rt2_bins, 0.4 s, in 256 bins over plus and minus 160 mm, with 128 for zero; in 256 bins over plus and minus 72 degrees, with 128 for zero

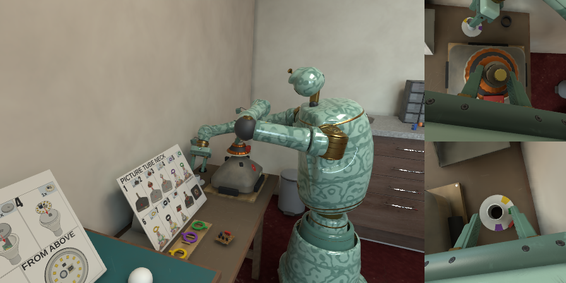R 673 -113 75, 14 50 -86, 96 -27 0, 54. L 451 -109 249, 45 -25 -86, -46 -89 1, 41. Base. Camera 431 1243 665, 11 -95 -30, -99 -12 0

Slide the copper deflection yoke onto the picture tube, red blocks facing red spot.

0 128 128 128 128 128 128 131 128 129 102 128 128 128 252 128 128 128
